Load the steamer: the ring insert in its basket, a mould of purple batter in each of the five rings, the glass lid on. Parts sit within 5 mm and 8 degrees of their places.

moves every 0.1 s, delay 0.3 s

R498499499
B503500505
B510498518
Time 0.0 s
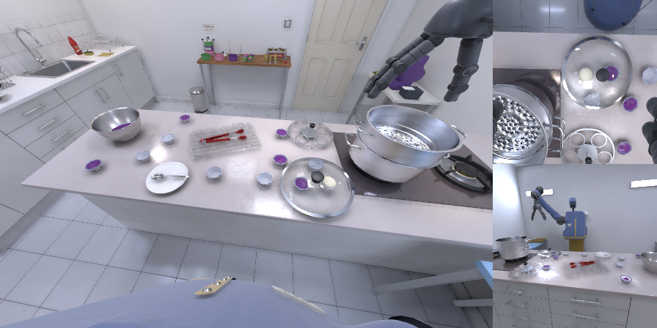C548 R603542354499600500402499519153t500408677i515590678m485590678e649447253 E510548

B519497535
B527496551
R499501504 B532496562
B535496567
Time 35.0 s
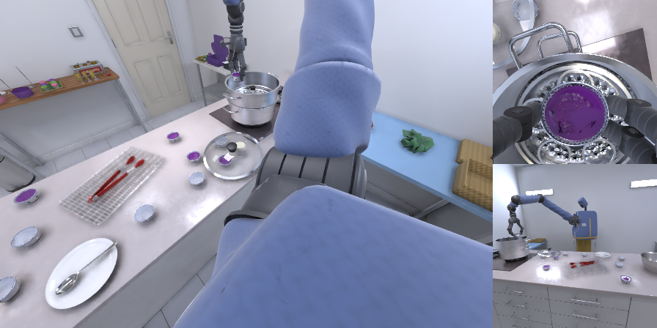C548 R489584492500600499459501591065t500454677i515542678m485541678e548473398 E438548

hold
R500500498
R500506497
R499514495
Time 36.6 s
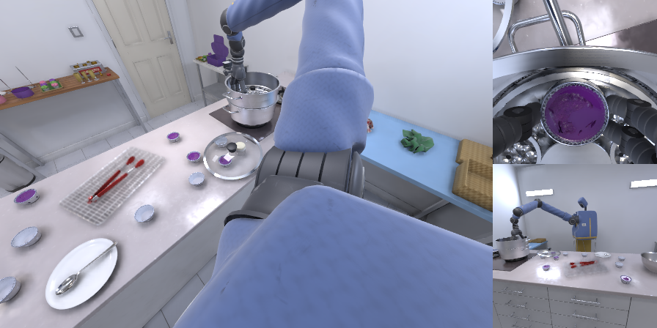C548 R488614491500600500459500591065t500454677i515542678m485541678e552488406 E438548

R500498498
hold
R500498499
hold
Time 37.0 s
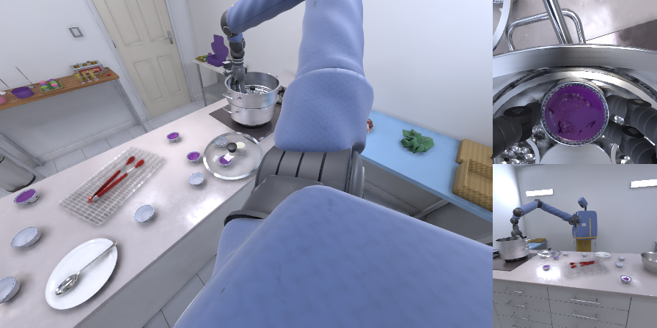C548 R488614491500600500459500591065t500454677i515542678m485541678e552488406 E438548

hold
hold
R501499498t500504500i500496500m500497500
R501500498t500499500i500499500m500499500
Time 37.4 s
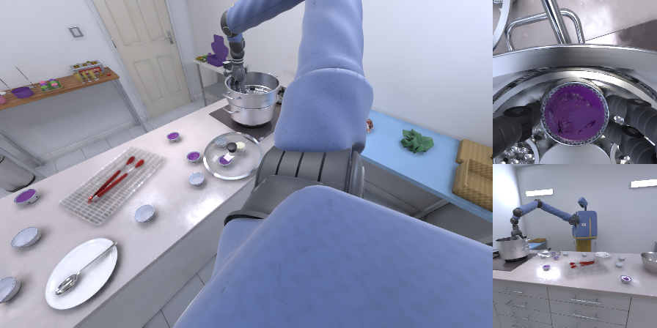C548 R488614491500600500459500591065t500454677i515542678m485540678e552488406 E438548

Rt500499500i500502500m500502500
Rt500497500i500503500m500503500
Rt500497500i500504500m500504500
R500497499t500492500i500508500m500510500
R500492499t500484500i500515500m500518500
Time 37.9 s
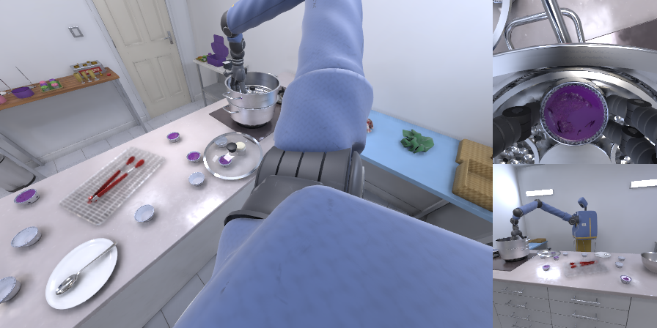C548 R488615491500600500459500591068t500453677i515543678m485542678e552488406 E438548

R501485498t500488500m500514500
R501475497t500494500
R501465498
R500457498t500501500
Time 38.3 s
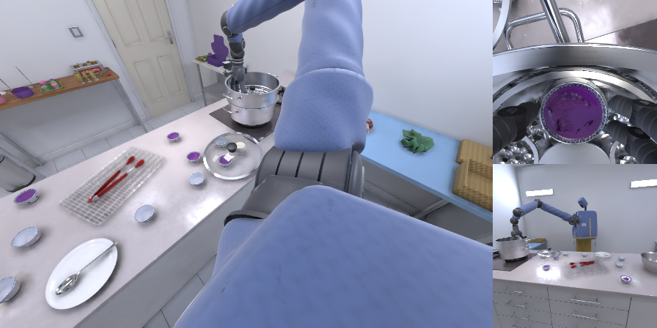C548 R488613492500600500459500591091t500441677i515554678m485555678e552487405 E438548

R500455498
R500457498e485480492
R501462498e485483493
R501471498
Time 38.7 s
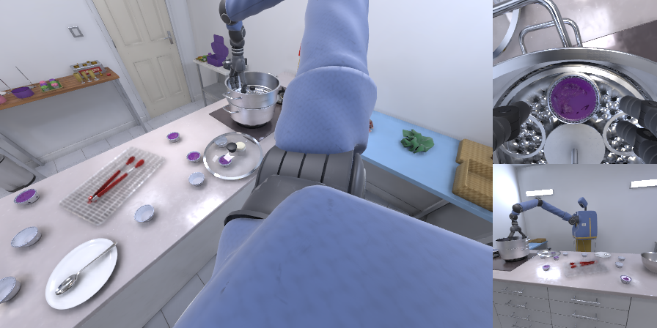C548 R488599491499600501459499591098t500438677i515559678m485559678e552479401 E438548

R501480499
R501490499
hold
R500498498
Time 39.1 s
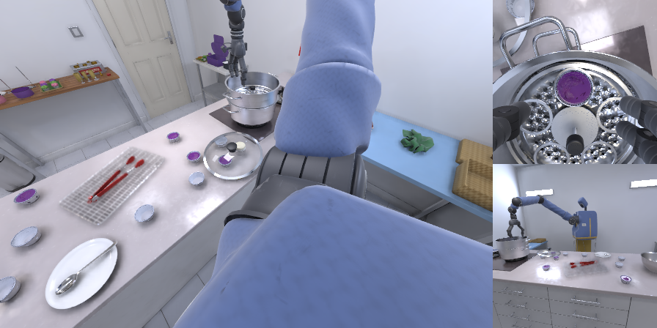C548 R488585491500600501459499591098t500439677i515559678m485559678e549472398 E438548

hold
hold
hold
hold
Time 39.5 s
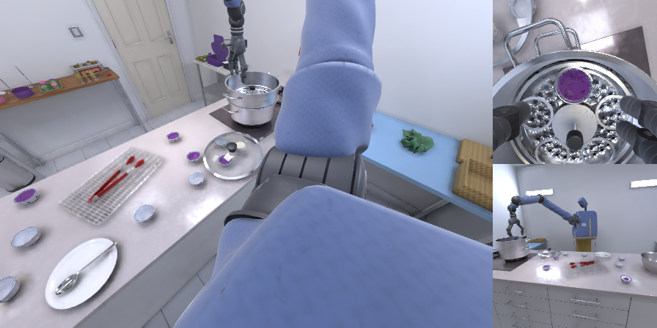C548 R488583492500600500459500591098t500439677i515559678m485559678e549472397 E438548

R501498498
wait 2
B501501502
B502504509
B504509520
B507513531
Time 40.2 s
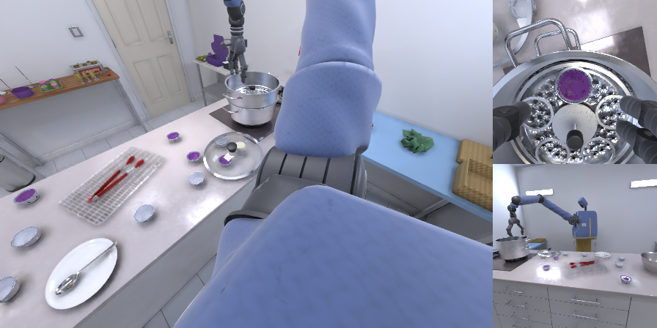C548 R488583492500600500459500591098t500439677i515559678m485559678e549472397 E438548

B510518540
B512522550
B513526558
B514529566
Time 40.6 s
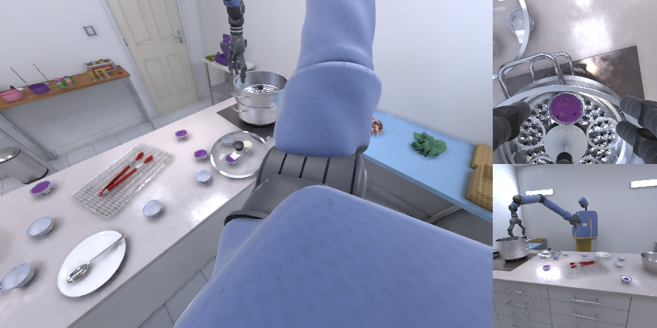C548 R487583491499600500459499591098t500439677i515559678m485559678e543472397 E438548

B516532572
B517534577
B517536580
B517537583
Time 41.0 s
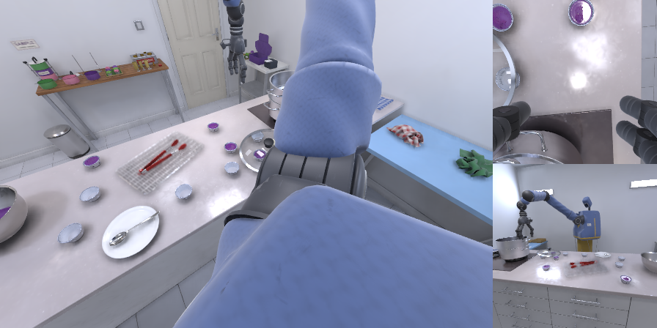C548 R488583491500600500459500591098t500439677i515559678m485559678e542472397 E438548

B518537583
B518536581
R502498498 B517535579
B516534575
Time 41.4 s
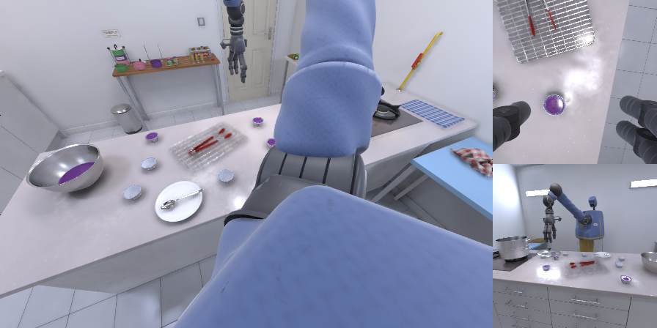C548 R488583491500600500459500591098t500439677i515559678m485559678e542472397 E438548

B515531570
B514528563
B512524555
B510520546
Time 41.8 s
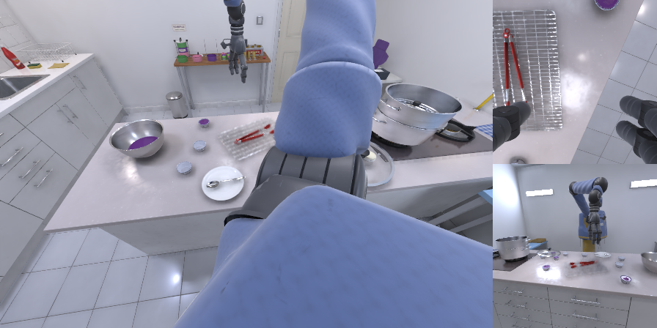C548 R489583491500600500459500591098t500439677i515559678m485559678e544472397 E438548

B508516537
B506512526
B504507515
hold
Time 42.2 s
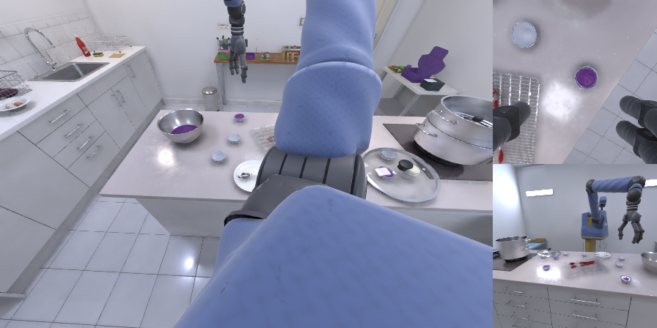C548 R489583492500600500459500591098t500439677i515559678m485559678e550472398 E438548

hold
hold
hold
hold
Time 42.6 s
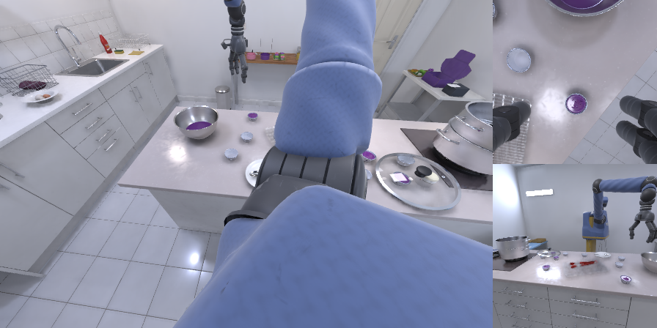C548 R489583492500600500459500591098t500439677i515559678m485559678e550472398 E438548

R502502499500497500500
R507508502500494500500
R513516506500490500500
R517522508500487500500
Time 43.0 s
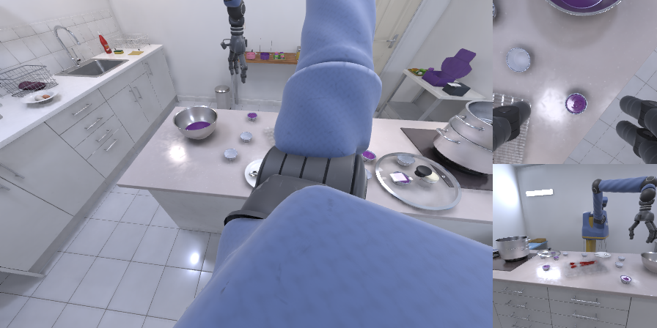C548 R488583491500600500458500591098t500439677i515559678m485559678e549472398 E438548

R520527510500484500500
R520528510500482500500
R520529510501482500500
R520529509501482500500
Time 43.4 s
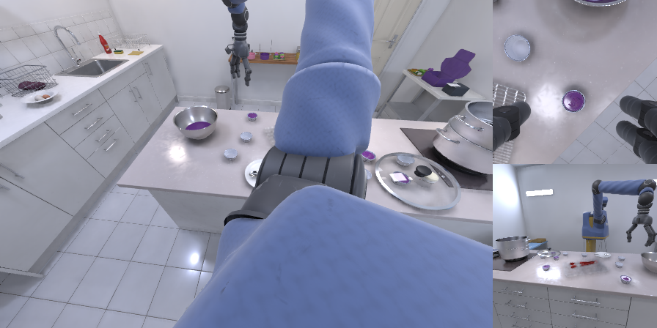C548 R494591495500600500444500583098t500439677i515559678m485559678e550476400 E438548

R518530509501482500500
R517531508500483499500e491517511
R515534507500486500500e491519512
R513537506501489500500e495523513
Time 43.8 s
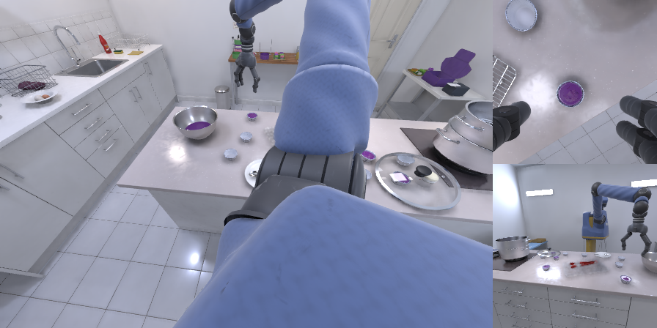C548 R502605500500600500424500565098t500439677i515559678m485559678e551481403 E438548

R510541504501493500500
R507542502
R504543500
R502539499
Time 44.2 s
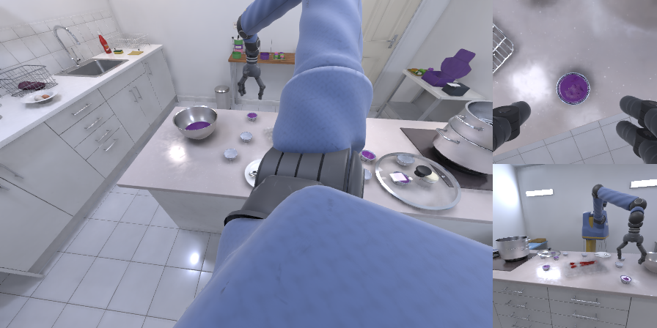C548 R508623504500600500413500549098t500439677i515559678m485559678e549488407 E438548

R501531498
R500520498
R500509498
R500501498
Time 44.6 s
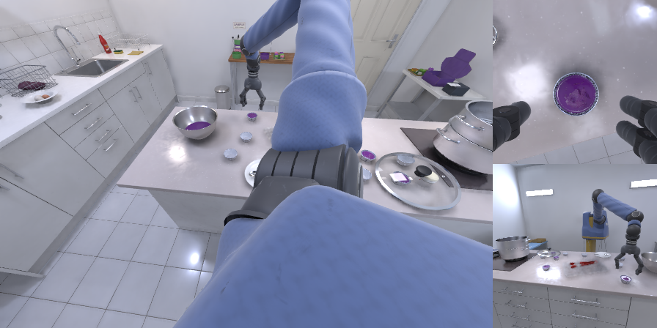C548 R509639504500600500413501549098t500439677i515559678m485559678e550499411 E438548

hold
hold
hold
hold
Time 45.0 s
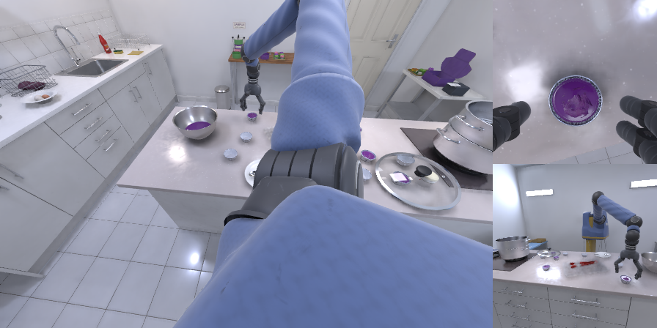C548 R509643504500600500413500549098t500439677i515559678m485559678e550501412 E438548

hold
R499497498
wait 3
R500503498t500505500i500495500m500495500
R500508498
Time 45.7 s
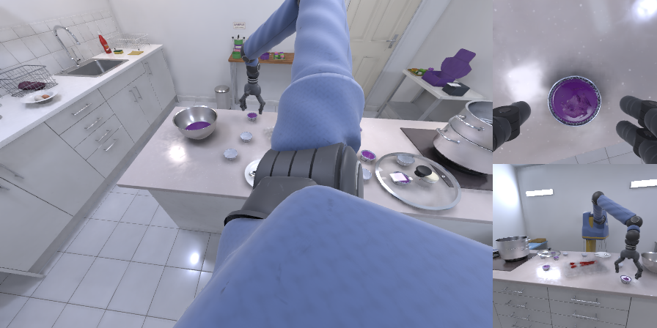C548 R509643504500600500413500549098t500439677i515559678m485559678e550501412 E438548

R501515498i500495500m500495500
R501518498t500502500i500495500m500495500
R501517498i500495500m500495500
R500511498t500502500i500495500m500495500e492513506
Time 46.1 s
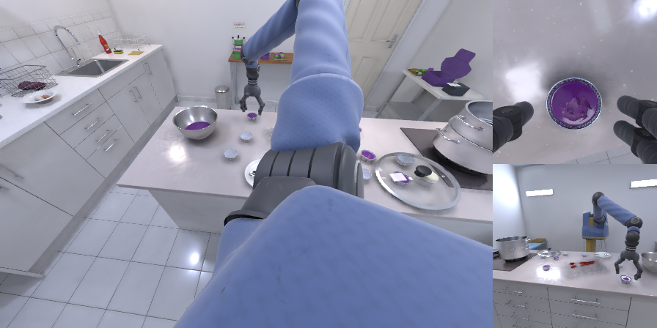C548 R509647504500600500413500549090t500443677i515555678m485555678e549503413 E438548

R500504498t500504500i500495500m500495500e492508504
Rt500504500i500495500m500495500
Rt500505500i500495500m500495500
R501498498t500505500i500495500m500495500
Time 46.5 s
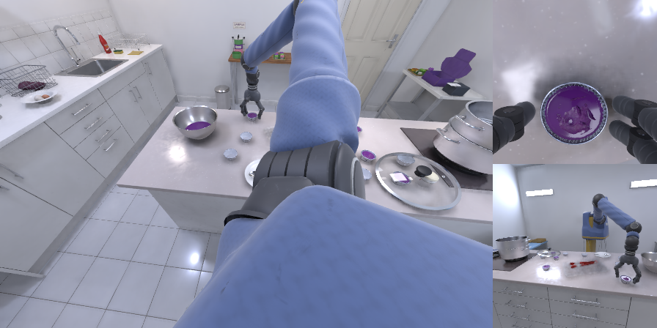C548 R509653504500600500413500549082t500445677i515550678m485549678e548506414 E438548

Rt500505500i500495500m500495500
Rt500505500i500495500m500495500
Rt500505500i500495500m500495500
Rt500500499i500495500m500501500
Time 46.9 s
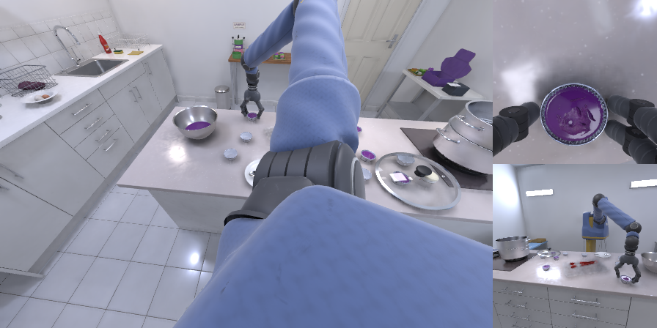C548 R509653504500600500413500549071t500451677i515544678m485544678e549506414 E438548

Rt500503500i500498500m500498500
R500496498t500506499i500497499m500496499
R500489498t500510499i500495499m500493499
R500480498m500494499
R501467498t500509499i500493499m500493499
R501456498
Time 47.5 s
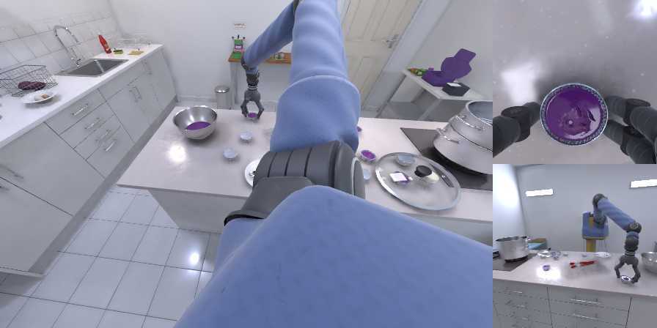C548 R509652504500600500413500549067t500453677i515542678m485542678e549506414 E438548

R501447498
R500443498e492474491
R500443498e490474491
R500443499e489475491
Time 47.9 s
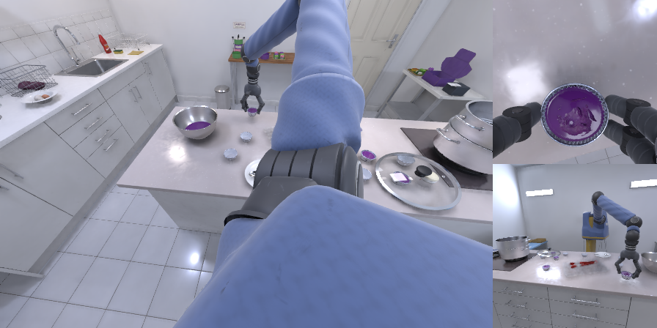C548 R509638504500600500413499549066t500453676i515541678m485542678e551496410 E438548

R500443499e489477491
R501444498e487477491
R501443498e485478491
R501443498e484479491
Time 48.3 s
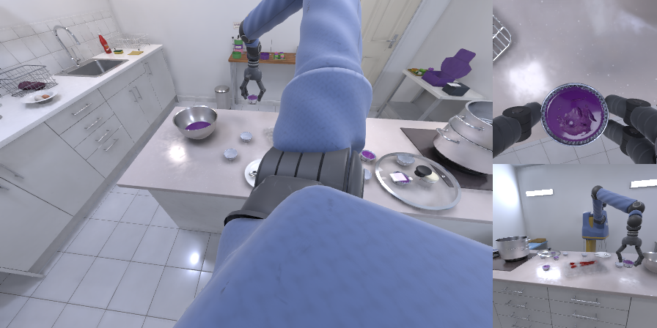C548 R509615504500600501413499549066t500453676i515541678m485542678e550483404 E438548

R500447498e483482492
R500451498e482484493
R500462499e483490496
R501474499e486496500
